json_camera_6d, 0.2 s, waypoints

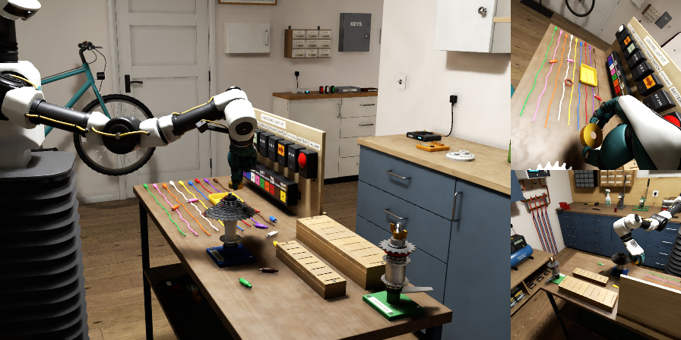R -53 35 1475, -4 97 25, 4 -25 97, 36, tips 15 22 124, 24 72 125, 6 72 125, -10 42 56, -22 42 51. Base. Camera 581, 1 -97 -25
{"arm": {"position": [-0.053, 0.035, 1.475], "rotation": [-0.998, -0.051, 0.033, 0.044, -0.248, 0.968], "gripper": 0.036, "thumb": [0.015, 0.022, 0.124], "index": [0.024, 0.072, 0.125], "middle": [0.006, 0.072, 0.125], "ring": [-0.010, 0.042, 0.056], "little": [-0.022, 0.042, 0.051]}, "base": [0.000, 0.000, 0.000]}

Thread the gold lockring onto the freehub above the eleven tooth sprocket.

{"arm": {"position": [-0.058, 0.009, 1.378], "rotation": [-0.998, -0.049, 0.028, 0.039, -0.247, 0.968], "gripper": 0.021, "thumb": [0.016, 0.029, 0.123], "index": [0.024, 0.069, 0.125], "middle": [0.006, 0.070, 0.124], "ring": [-0.009, 0.041, 0.057], "little": [-0.021, 0.041, 0.051]}, "base": [0.000, 0.000, 0.000]}
